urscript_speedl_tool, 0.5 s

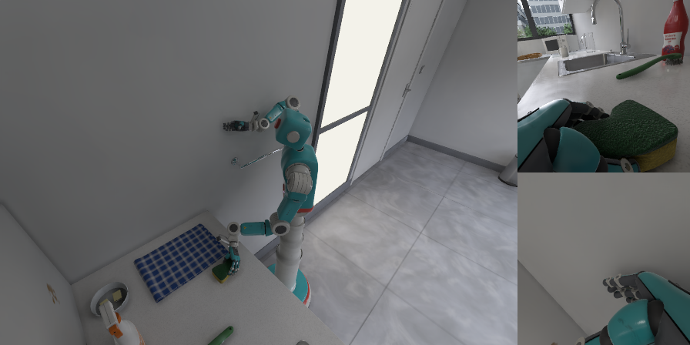R -110 440 963, -49 -10 -86, -87 -2 50, 63, tips 10 -8 81, 14 69 82, 3 70 83, -8 70 80, -19 69 68. L -110 877 540, -48 66 -57, -66 15 73, 43, tips 12 -3 82, 14 -56 83, 2 -55 83, -9 -58 80, -18 -55 72. Camera 896, 2 58 81, 100 -3 0

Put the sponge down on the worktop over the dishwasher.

speedl(in_tool([0.001, -0.004, 0.003, 0.00, 0.00, 0.00]), a=5) # right
rq_move(0) # right
set_thumb([0.000, 0.000, 0.000]) # right
set_index([0.000, 0.000, 0.000]) # right
set_middle([0.000, 0.000, 0.000]) # right
set_ring([0.000, 0.000, 0.000]) # right
set_little([0.000, 0.000, 0.000]) # right
speedl(in_tool([-0.046, -0.060, -0.034, 0.00, 0.00, 0.00]), a=5) # left
rq_move(142) # left
set_thumb([0.000, 0.000, 0.000]) # left
set_index([0.000, 0.000, 0.000]) # left
set_middle([0.000, 0.000, 0.000]) # left
set_ring([0.000, 0.000, 0.000]) # left
set_little([0.000, 0.000, 0.000]) # left
